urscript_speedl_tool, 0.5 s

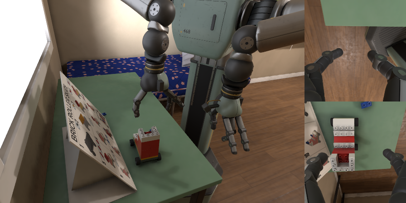R 21 347 537, 2 100 1, 92 -3 38, 101, tips 0 -61 145, 23 99 132, 0 58 146, -23 103 129. L 256 399 495, 0 100 1, -31 0 95, 44, tips 0 32 145, 23 -103 129, 0 -30 147, -23 -103 129. Base. Camera 530, 3 50 86, 100 -5 0

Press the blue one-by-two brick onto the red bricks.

speedl(in_tool([0.147, 0.078, 0.097, 0.02, 0.00, -0.22]), a=5) # right
rq_move(116) # right
set_thumb([0.000, 0.022, 0.000]) # right
set_index([0.000, 0.000, 0.000]) # right
set_middle([0.000, -0.033, -0.017]) # right
set_ring([0.000, 0.000, 0.000]) # right
speedl(in_tool([0.000, 0.000, 0.000, 0.00, 0.00, 0.00]), a=5) # left
rq_move(167) # left
set_thumb([0.000, 0.000, 0.000]) # left
set_index([0.000, 0.000, 0.000]) # left
set_middle([0.000, 0.000, 0.000]) # left
set_ring([0.000, 0.000, 0.000]) # left
set_base([0.000, 0.000, 0.000])
